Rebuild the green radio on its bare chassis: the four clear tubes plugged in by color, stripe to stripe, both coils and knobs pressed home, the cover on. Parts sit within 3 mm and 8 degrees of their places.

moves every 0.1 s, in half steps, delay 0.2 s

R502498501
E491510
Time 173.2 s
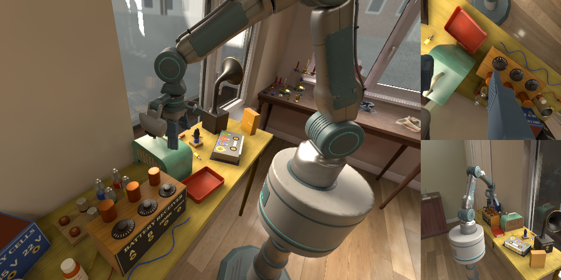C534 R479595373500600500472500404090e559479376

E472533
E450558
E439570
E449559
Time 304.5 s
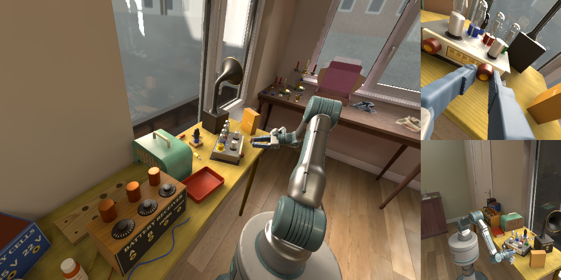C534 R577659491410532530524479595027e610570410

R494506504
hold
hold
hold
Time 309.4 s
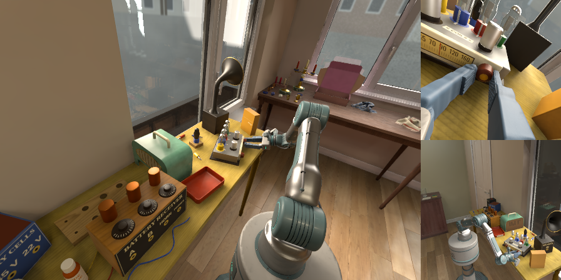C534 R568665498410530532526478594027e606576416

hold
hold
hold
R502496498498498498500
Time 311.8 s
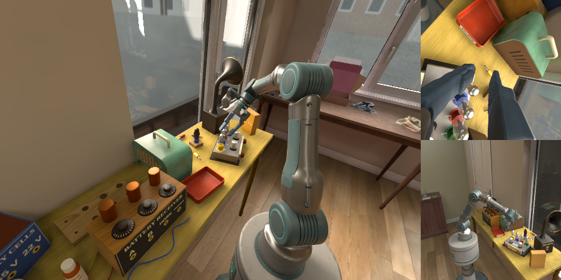C534 R521623452450583476414454521030e570535381

R394478460528448473500
R394484461529450475500
R392486461528452476500
R393484463527452476500
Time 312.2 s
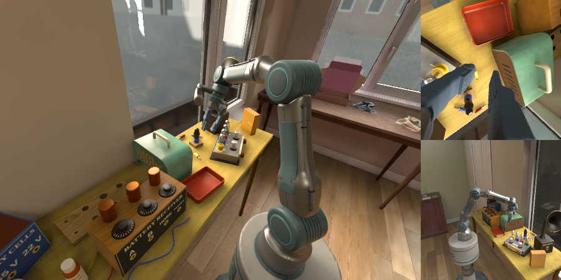C534 R499618443477595481406473478030e557533373

R392486464526454476500
R392488462527456479500
R392486463524460482500
R400488464520464483500
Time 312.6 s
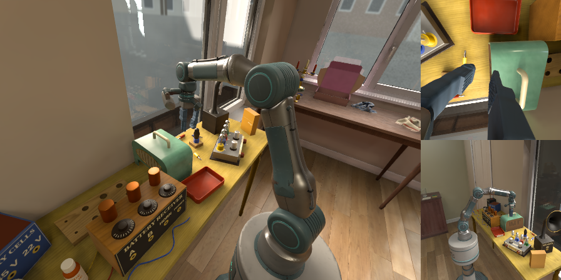C534 R476616436498600496417497444030e543535370

R412492469516470485500
R430500475513480491500
R451504483508488497500
R477502489
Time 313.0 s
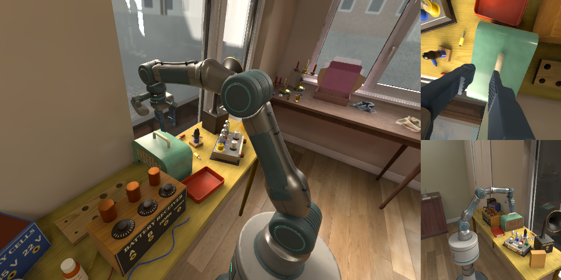C534 R456614429510599511434515426030e529541367

R495500496500498500500
hold
hold
hold
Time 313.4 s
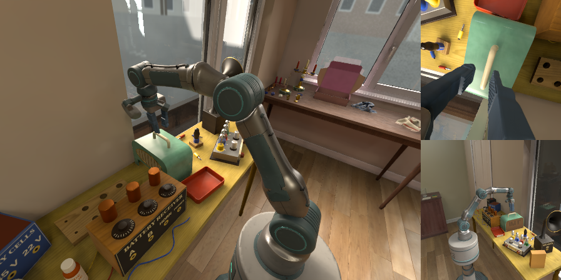C534 R451615428511598514437518424030e524544366

hold
R504496495
hold
R505496497
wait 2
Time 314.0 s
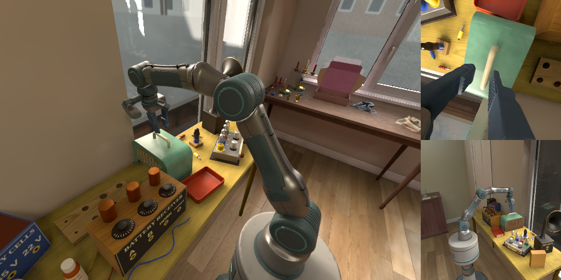C534 R452615427511598514437517424030e524543366

hold
E507490
E526465
E551432
E575401
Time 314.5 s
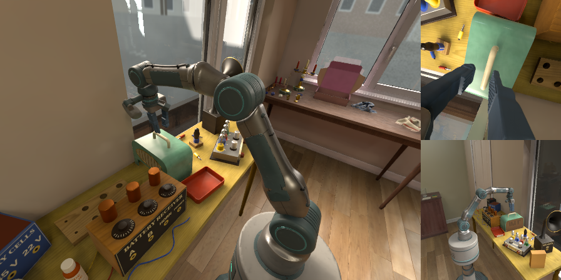C534 R452615428511598514437517424030e524543366

E588383
E588382
E574401
E549435
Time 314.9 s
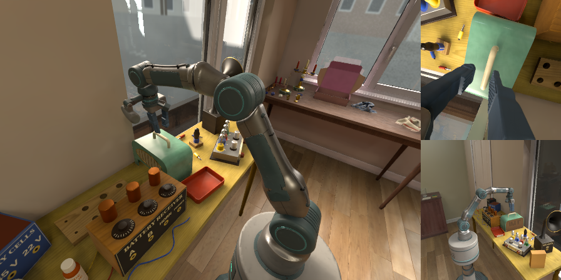C534 R452615428511598514437517424030e524543366

hold
hold
hold
hold
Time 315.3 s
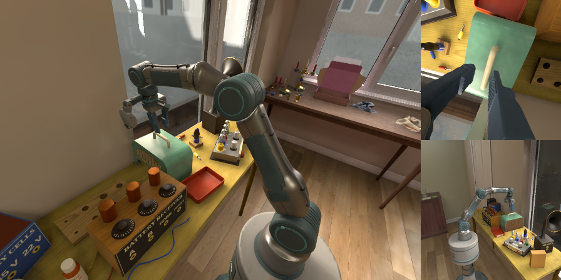C534 R452615428511598514437517424030e524543366

hold
hold
R496512495500498500500
R493528495
R496542498
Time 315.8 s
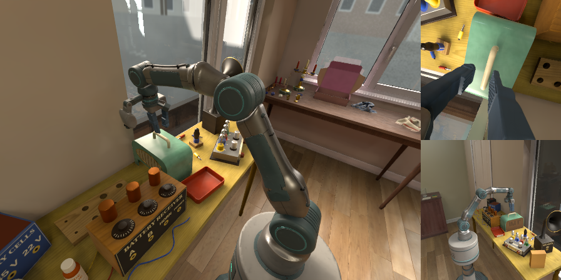C534 R452615428511598514437517424030e524543366

R503544503
R508536504
R507526502
R507510502
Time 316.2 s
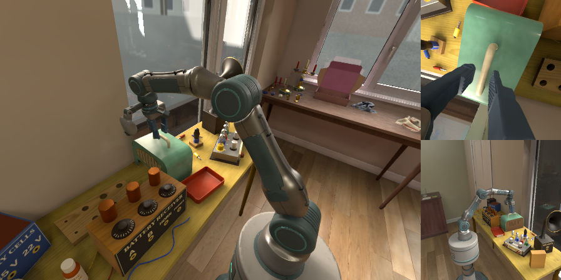C534 R451624428511598514438517424030e523545367

R508502504
R505496503
R503496500
hold
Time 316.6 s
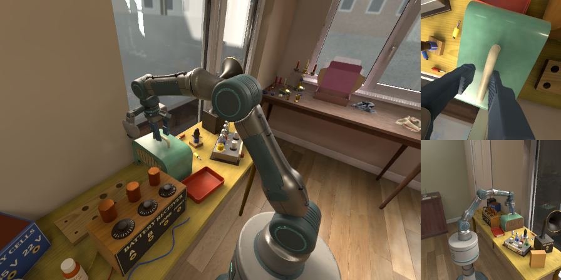C534 R452627429511598514438517424030e523545368

R502496496500500500470
hold
hold
hold
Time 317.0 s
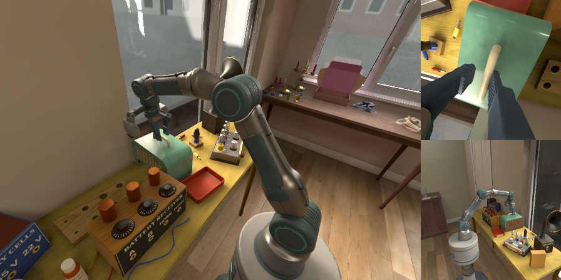C534 R452627429511598514438517424024e523545368

hold
hold
R503472497
R506444498500498500500
R519408498502490499500
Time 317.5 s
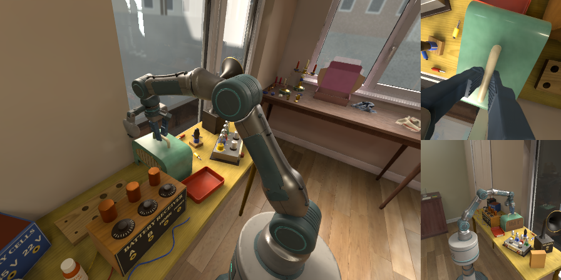C534 R452627429510599513438517424014e523545368

R536382497503480500500
R558376503503466500500
R572384513503456501500
R582398521503450501500
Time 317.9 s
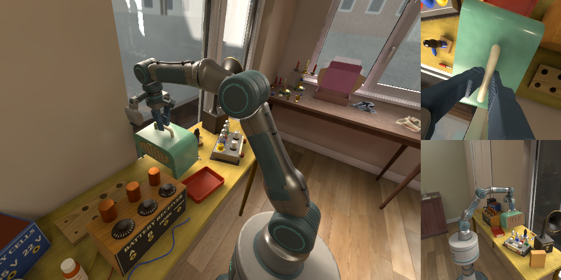C534 R457610429509599513446516417013e528541366

R584404525504448500500
R588410528504444499500
R592412531504440499500
R595418536504440500500
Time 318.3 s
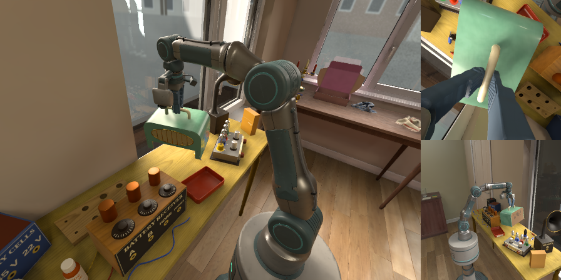C534 R473591435502599516482516403013e542533361

R596424541504440500500
R597434547504438498500
R598444555504438499500
R599456562504438499500
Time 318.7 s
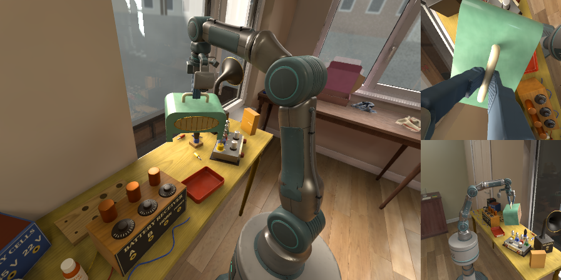C534 R493576443494599514528515405013e553529359

R601466567504440502500
R599478571503442502500
R598486573504444501500
R595500572504446499500
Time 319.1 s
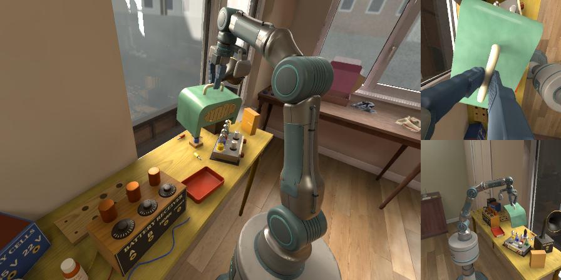C534 R513569457488599510568516428013e559530365

R593512570503448500500
R586526565503456501500
R573532556503464501500
R553532538503478501500
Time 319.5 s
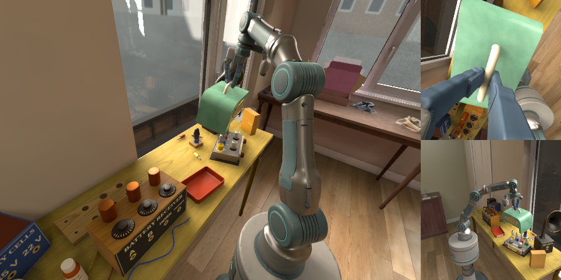C534 R533572473485599505591516462013e564535379

R534528521501488502500
R514512507
R504498499
hold
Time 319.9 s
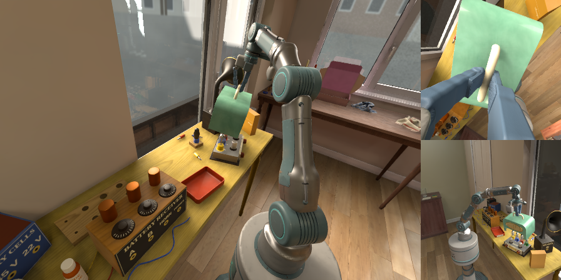C534 R543580481484599504596516476013e567539387

hold
R503490495501500504500
hold
R503498497500500498500
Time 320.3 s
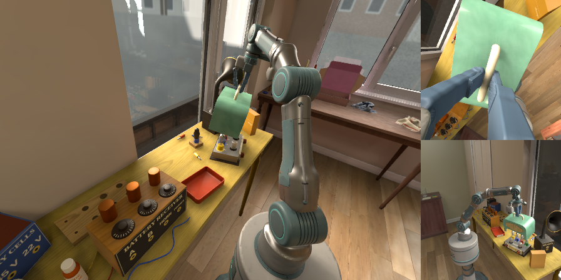C534 R542581482485599503596516476013e567540388

R502516500498500490500
R502536500496500484500
R501548498496500484500
R505552495497500488500
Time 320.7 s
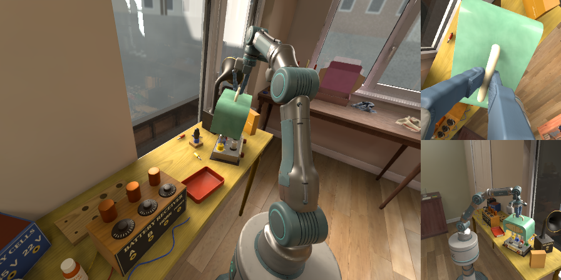C534 R543584482490599502596510476013e567540389

R505552495
R503552495
R503552495
R501546496
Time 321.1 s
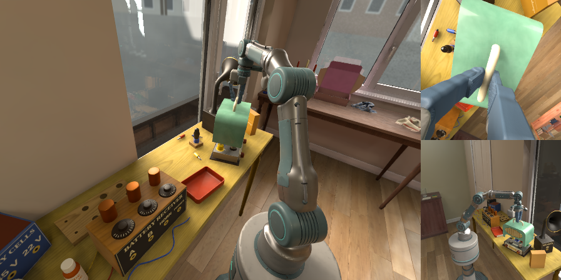C534 R543598482498600501597502476013e564540388

R501534496
R501516496
R503500495
hold
